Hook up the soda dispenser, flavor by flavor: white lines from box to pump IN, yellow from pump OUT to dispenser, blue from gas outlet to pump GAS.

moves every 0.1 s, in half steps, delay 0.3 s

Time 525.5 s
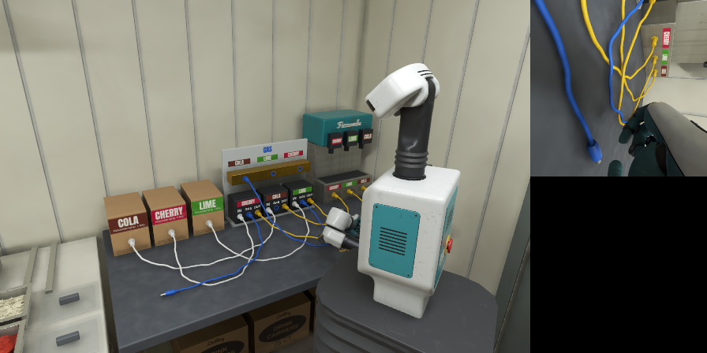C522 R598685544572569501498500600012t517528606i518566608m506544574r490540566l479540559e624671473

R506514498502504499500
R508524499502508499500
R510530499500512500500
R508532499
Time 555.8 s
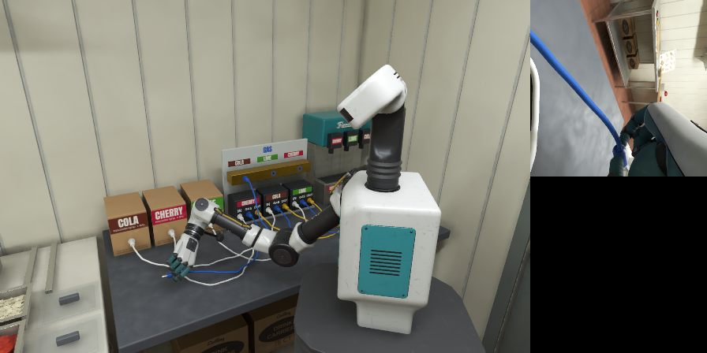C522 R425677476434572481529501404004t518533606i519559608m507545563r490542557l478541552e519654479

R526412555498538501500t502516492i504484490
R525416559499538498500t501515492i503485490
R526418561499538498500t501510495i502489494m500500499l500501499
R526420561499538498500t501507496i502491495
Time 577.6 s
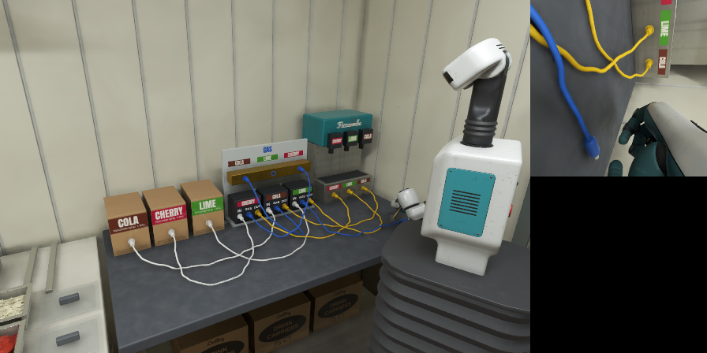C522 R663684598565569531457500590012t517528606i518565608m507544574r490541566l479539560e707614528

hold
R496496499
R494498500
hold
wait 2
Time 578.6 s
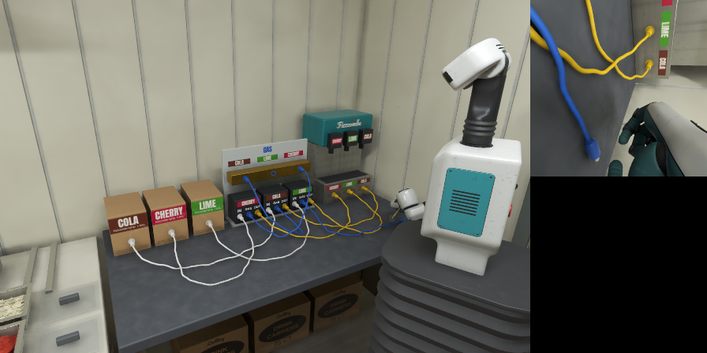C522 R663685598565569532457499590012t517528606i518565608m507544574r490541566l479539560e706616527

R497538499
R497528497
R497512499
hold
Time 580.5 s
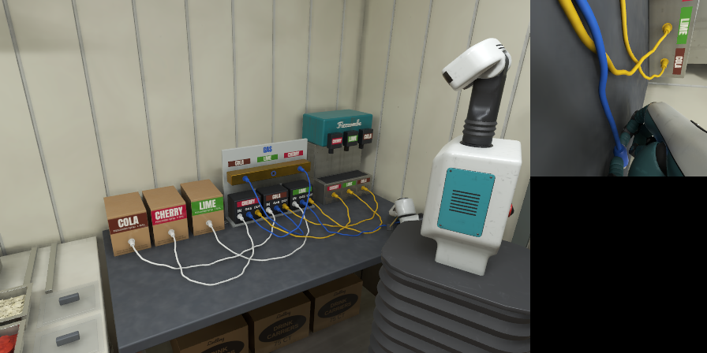C522 R663695598566569530458500591005t518532606i518560607m507544571r490540564l479539557e701633516

Rt501507497i502493497m500500497l500500498
R496494501t501509496i502491496m500500497r500501497l500501498
R488474502501498496500t502514493i503486493m500500497l500501498
R474448504502494493500t501516491i502485491m500501498r500501498
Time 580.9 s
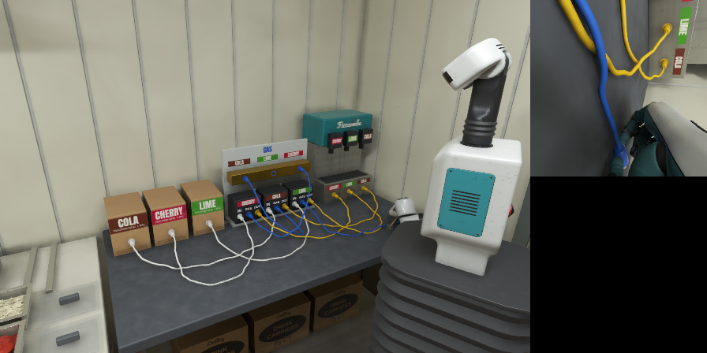C522 R662695598566569530458500591004t517533606i518560607m507544568r490540560l479540554e701633516

R454424506503488491500t501513494i499487493m500501498r500501498l500501498
R437412507503482489500t502507497i495492496m500501498
R423408508503478489500i499492496r499501499
R414412508503476491500r499501499
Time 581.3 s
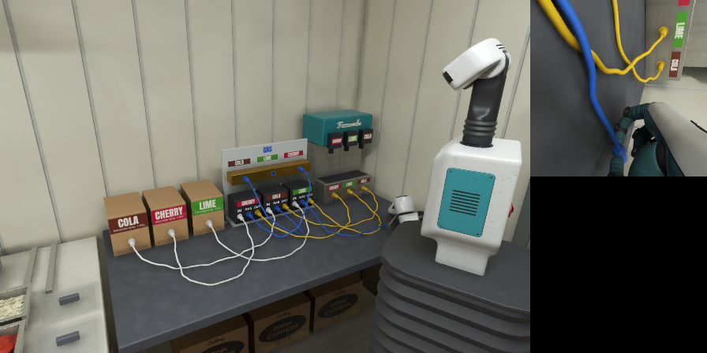C522 R661690599567568531457501590002t517534605i525558608m507544564r490541558l478541552e701631518

R409420504500474494500
R406424501499474496500
R403426497497474499500
R400428496497474499500
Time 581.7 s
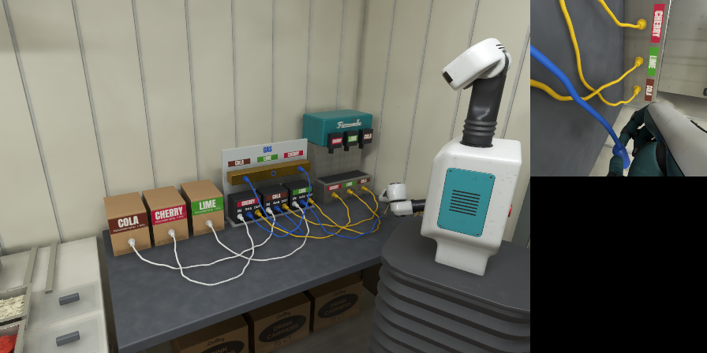C522 R647673601566562542445502583004t518533606i518559608m507545562r490542556l478542551e698630524

R400430494496474499500t501508496i502491495
R397432493496472501500t501510495i502489494
R398434490496470501500t501512494i502488493
R399434486496468501500t501513493i502486492
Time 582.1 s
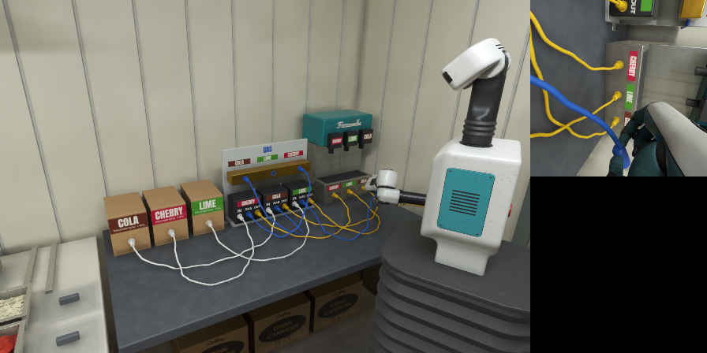C522 R628659601559562552431505572004t518533606i518559608m507545562r490543556l478542551e687639525

R400434483496466501500t501515492i503485491
R398434484496464501500t502516491i503484490
R398438484496464501500
R398440482496464501500
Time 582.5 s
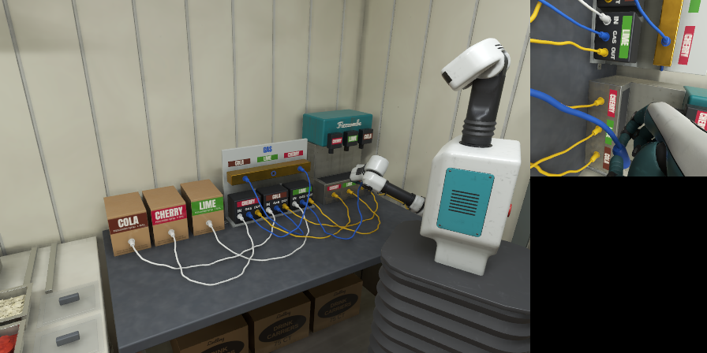C522 R609647600548564561418506557004t518534606i519559608m507545562r490543556l478542551e666649524

R397446480494464502500
R395448481495464504500
R393454480495462506500
R393460481494462506500
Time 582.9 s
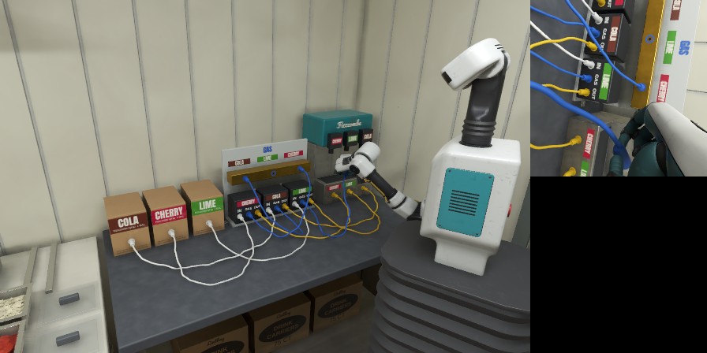C522 R588635597532566568407507536004t519534606i518559608m507545562r490543556l478542551e642651523

R392468484494460506500
R389474487494460506500
R387484494494460506500
R387490502494462506500
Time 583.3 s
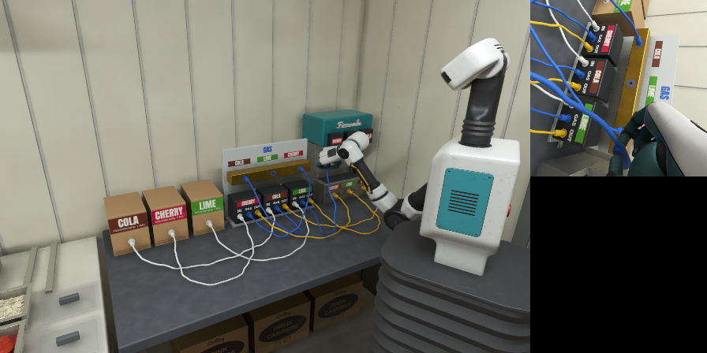C522 R566626594512569571401506511004t519534606i518559608m507545562r490543556l478542551e622647523

R387500515493462504500
R391508526493464504500
R398516537494466502500
R408518540496468501500
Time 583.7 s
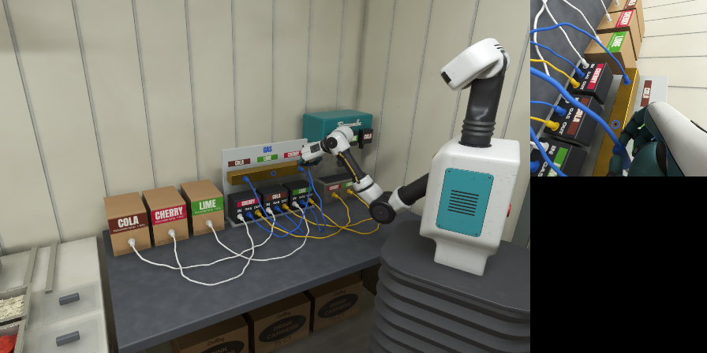C522 R543623593491572569401502484004t519534606i518559608m507545562r490543556l478542551e609639524

R427516536496474501500
R451510524496482501500
R476504512498490501500
R492500502
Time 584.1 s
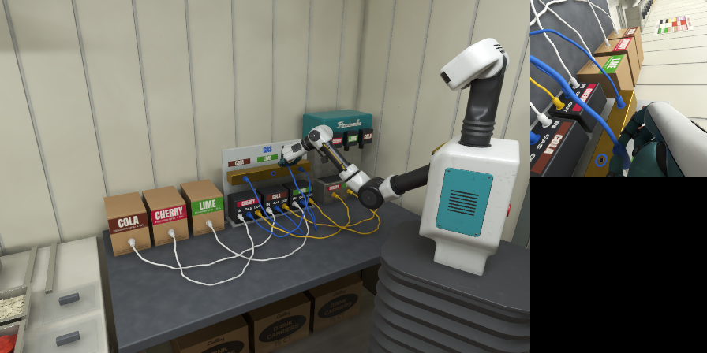C522 R521627600475575561408501461004t519534606i518559608m507545562r490543556l478542551e599627530

Rt500514493i503485491
Rt500510496i502489494
Rt500507497i502492495
Rt500507497r500501500
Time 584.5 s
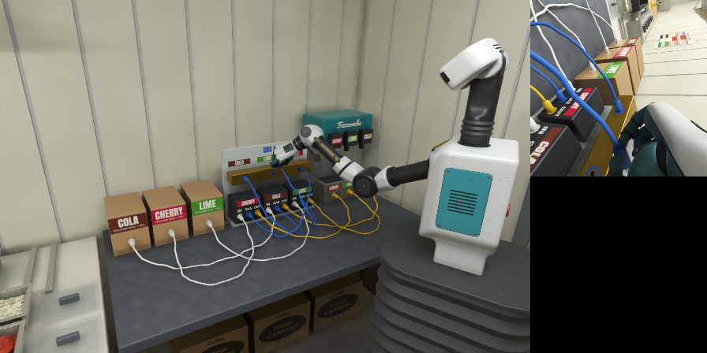C522 R514628603470576558411500453004t519534606i518559608m507545562r490543556l478542551e596620533

hold
R503498497
hold
hold
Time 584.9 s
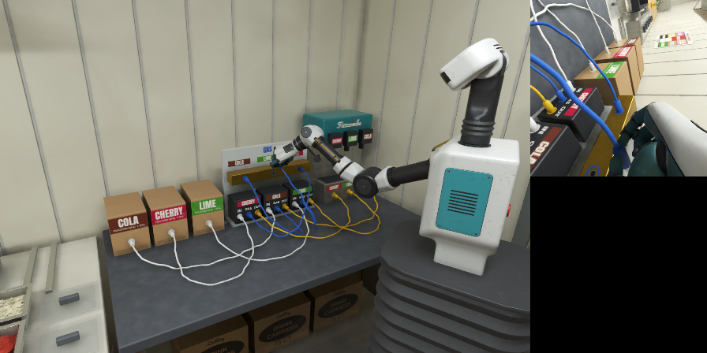C522 R514629603470576558411500454004t518533606i519559608m507545562r490543556l478542551e596620533

hold
R502512499
R503530503
R506552505
R506560506
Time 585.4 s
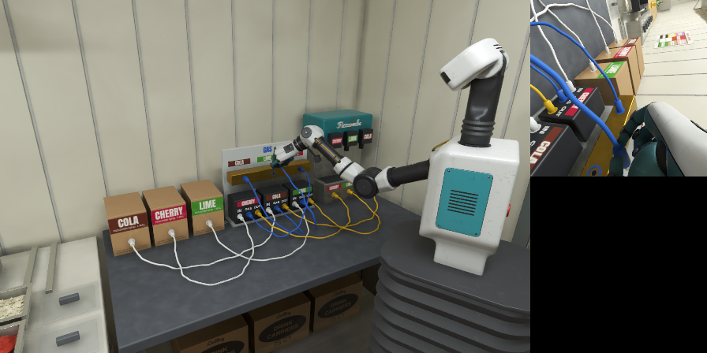C522 R515629603470576558411500454004t518533606i519559608m507545562r490543556l478542551e596620533

R506556506
R506540505
R504518499
hold
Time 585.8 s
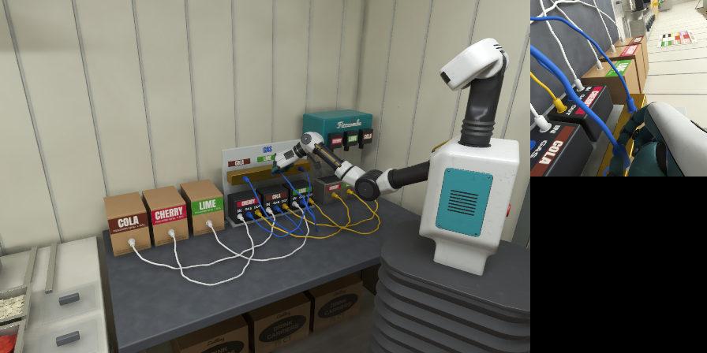C522 R515638605470576558411500454004t518533606i519559608m507545562r490543556l478542551e598623533

hold
hold
R499496498
hold
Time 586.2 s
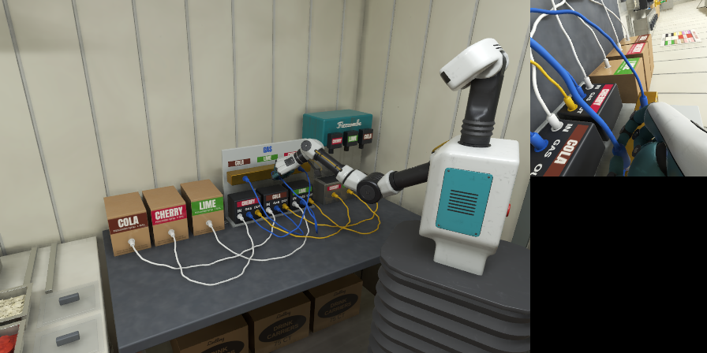C522 R516644606470576558411500454004t518533606i519559608m507545562r490543556l478542551e600625533

R498496501
R497496503497500499500
R498496507
R498496507497500499500
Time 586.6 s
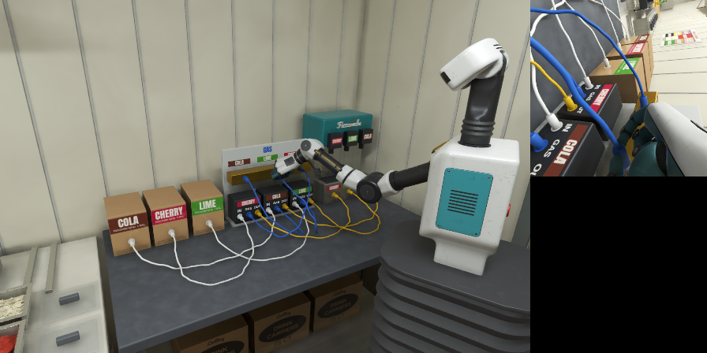C522 R516644606470576558411500454004t518533606i519559608m507545562r490543556l478542551e600625533

R498496507497500499500
R495496506497500499500
R495496506497500499500
R495496506
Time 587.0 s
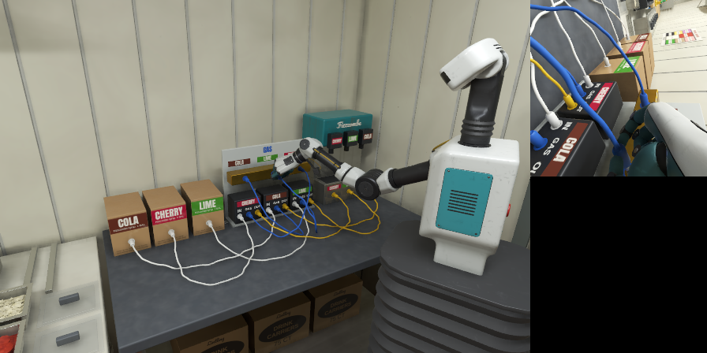C522 R515644608471577556411500453004t518533606i519559608m507545562r490543556l478542551e599622534

R495496506
R495494506
R497494505
R497494505
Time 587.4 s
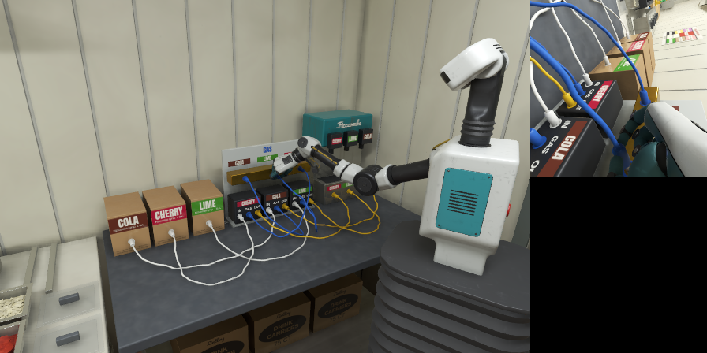C522 R514644609471578555411500453004t518533606i519559608m507545562r490543556l478542551e597618535

R495492506500500500500
R495490506
R498492507
R497492509t501509496i501490494
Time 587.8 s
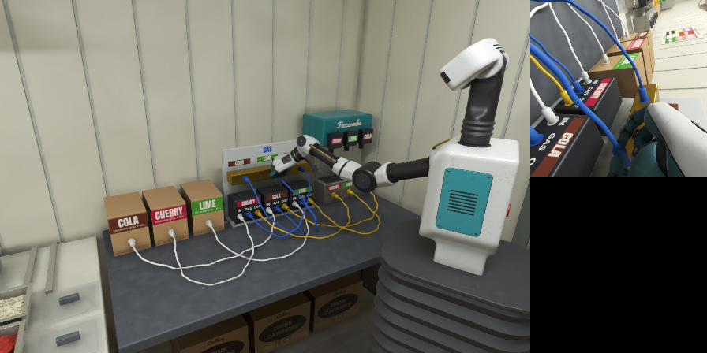C522 R513644611471578555412500453004t518533606i519559608m507545562r490543556l478542551e596616536

R497496509t501510495i502488493
R503496495t501513495i502486492
Rt501513494
hold
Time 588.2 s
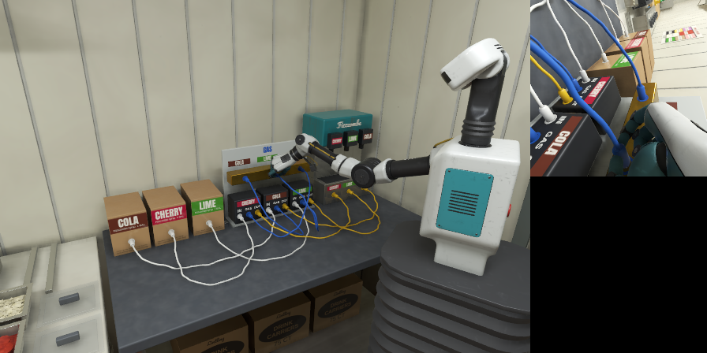C522 R512644612471579555412500453004t518533606i518559608m507545562r490543556l478542551e595612537

hold
hold
hold
Rt502515492i496486490
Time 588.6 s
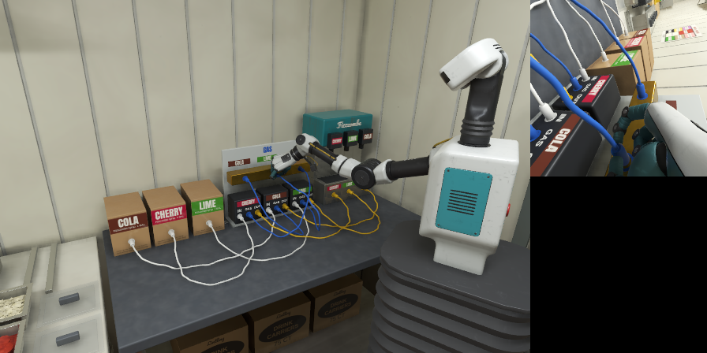C522 R513643613471578555411500454003t518533606i525557608m507545562r490543556l478542551e595613537

R499498492t503517491i497485489
R499498492505498503500
R498496494517500507500t503514494i500486491
R499494496525500513500t502513494i502487492
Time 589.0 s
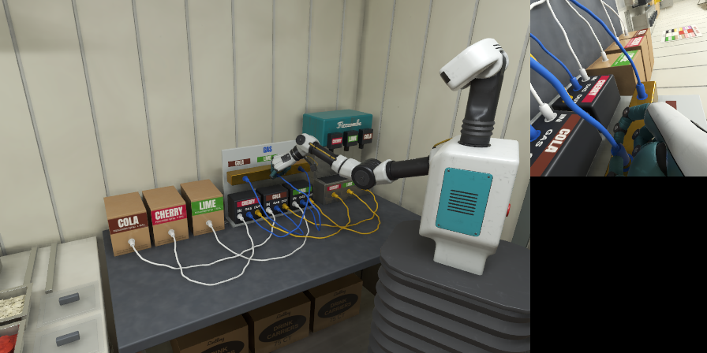C522 R513643613471578555411500454003t518534606i523558608m507545562r490543556l478542551e595613537

R499492496526500515500t502515493i503486491
R498492501518500511500t502517491i504484490
R495494506510500505500t501514492i503486491
R493492513t500513493i502487492
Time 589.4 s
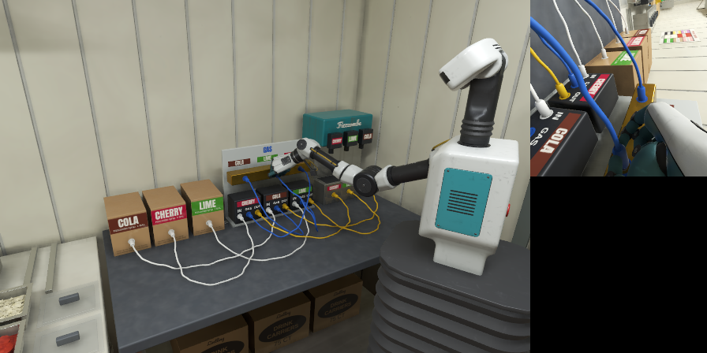C522 R512643612467570563412500453004t519533607i518558608m507545562r490543556l478542551e597619535

R493492517t499515492i503486491
R492494521t498516492i502485491
R490496520i497485490
R490492520t497516492i500484491
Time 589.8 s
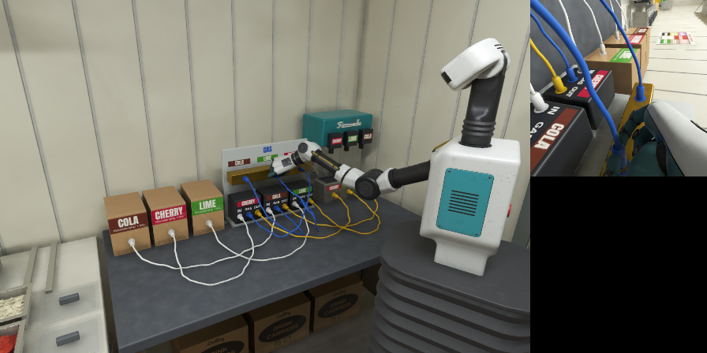C522 R511643613465565567412500453004t523533606i523558607m507545562r490543556l478542551e598622533

hold
hold
hold
hold
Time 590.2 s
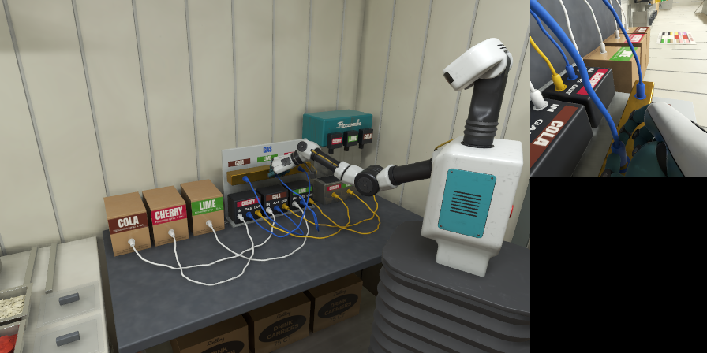C522 R511643614464566567412500453004t524534605i520558607m507545562r490543556l478542551e597619535

R495494506
R499494498
hold
R497496499
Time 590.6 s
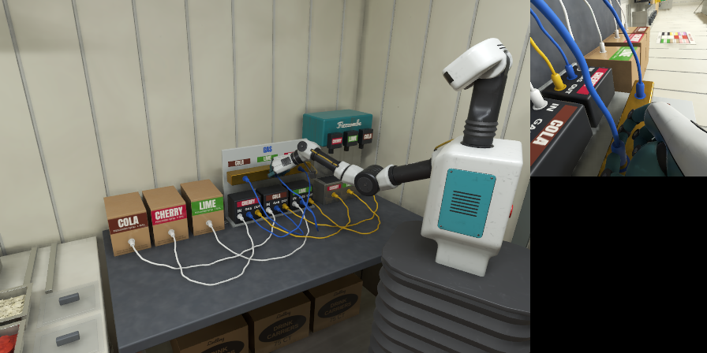C522 R511643614464565567412500453003t524534605i521558607m507545562r490543556l478542551e597619535

hold
hold
R499496496
hold
R499496498
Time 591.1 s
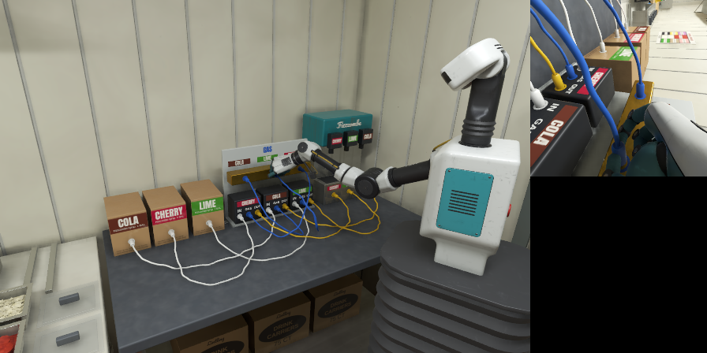C522 R511643614465565567412500453003t522534605i521558608m507545562r490543556l478542551e598621534

hold
R501496496
hold
Rt499516491i501484489
hold
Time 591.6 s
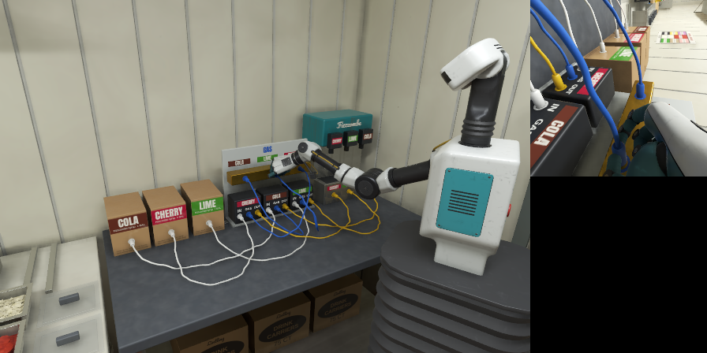C522 R511643614465565567412500453003t522534606i521558608m507545562r490543556l478542551e598621534

R501496496
hold
hold
hold
